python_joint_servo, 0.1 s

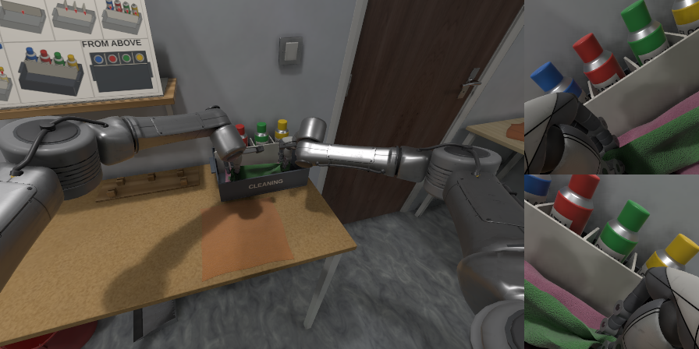R joints 62 60 -69 95 46 -52 64, 778 -282 64, 9 7 -99, 100 1 10, 0, tips 17 39 135, 26 53 136, 5 55 137, -11 51 131. L joints 94 19 -90 60 -119 56 -104, 769 -93 71, 11 -7 -99, -99 -3 -11, 0, tips 19 -49 131, 24 -62 135, 8 -57 135, -11 -54 132. Torso joints 605. Base. Head -15 38. Camera 140 -24 546, 76 -20 -62, -26 -97 0
right.servo_j([1.090, 1.045, -1.207, 1.666, 0.800, -0.907, 1.118])
right.gripper.move(0.000)
right.move_thumb(0.017, 0.039, 0.135)
right.move_index(0.026, 0.053, 0.136)
right.move_middle(0.005, 0.055, 0.137)
right.move_ring(-0.011, 0.051, 0.131)
left.servo_j([1.643, 0.340, -1.565, 1.039, -2.075, 0.986, -1.813])
left.gripper.move(0.000)
left.move_thumb(0.019, -0.049, 0.131)
left.move_index(0.024, -0.062, 0.135)
left.move_middle(0.008, -0.057, 0.135)
left.move_ring(-0.011, -0.054, 0.132)
torso.move(0.605)
base.move(0.000, 0.000, 0.000)
head.move(-0.262, 0.663)

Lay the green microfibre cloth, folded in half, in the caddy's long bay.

right.servo_j([1.112, 1.050, -1.235, 1.666, 0.846, -0.917, 1.107])
right.move_thumb(0.022, 0.081, 0.114)
right.move_index(0.019, 0.032, 0.125)
right.move_middle(0.006, 0.040, 0.128)
right.move_ring(-0.011, 0.052, 0.132)
left.servo_j([1.628, 0.339, -1.551, 1.022, -2.027, 0.989, -1.863])
left.move_thumb(0.022, -0.077, 0.116)
left.move_index(0.022, -0.042, 0.126)
left.move_middle(0.006, -0.045, 0.129)
